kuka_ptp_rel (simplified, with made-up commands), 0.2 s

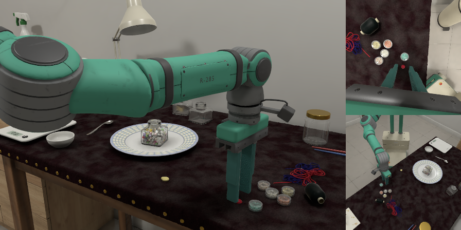R joints 37 66 -79 67 64 -90 82, 762 -61 28, 0 0 -100, -82 -58 0, 40. Camera 487 -673 419, 19 93 -31, 98 -21 -1

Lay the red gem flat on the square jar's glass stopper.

PTP_REL {A1 -0.01, A2 0.43, A3 -1.33, A4 -0.37, A5 0.91, A6 1.08, A7 0.20}
